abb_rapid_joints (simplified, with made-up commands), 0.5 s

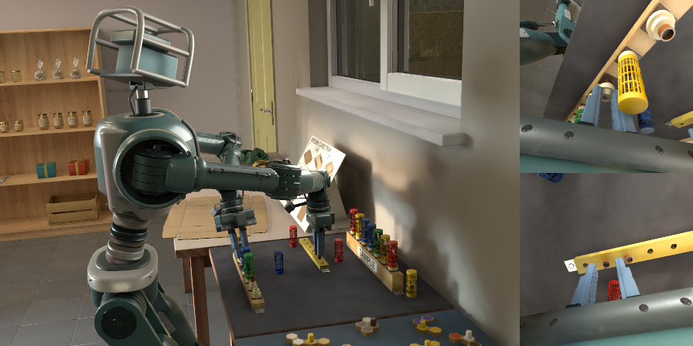R joints 79 -7 -101 54 -94 76 -118, 499 77 45, -1 0 -100, -1 100 0, 27. L joints 72 43 -107 138 49 -64 33, 266 64 63, 11 -32 -94, 94 34 -1, 16. Torso joints 416. Base. Camera 92 -1508 670, 15 96 -23, 99 -16 -5
T_ROB_R: MoveAbsJ [78.6,-7.0,-100.5,54.1,-93.7,76.3,-118.3], v10, fine, tool0;
T_ROB_R: g_MoveTo 27.4;
T_ROB_L: MoveAbsJ [72.2,42.7,-106.6,138.5,49.1,-64.4,33.3], v10, fine, tool0;
T_ROB_L: g_MoveTo 16.4;
Set_torso [415.5];
Set_base [0.0,0.0,0.0];

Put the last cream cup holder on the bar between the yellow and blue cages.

T_ROB_R: MoveAbsJ [77.8,-7.3,-100.9,53.0,-94.0,75.6,-118.9], v20, fine, tool0;
T_ROB_L: MoveAbsJ [71.5,42.3,-106.9,137.4,48.3,-63.9,33.0], v20, fine, tool0;
T_ROB_L: g_MoveTo 12.5;
Set_base [-0.2,-0.1,0.0];
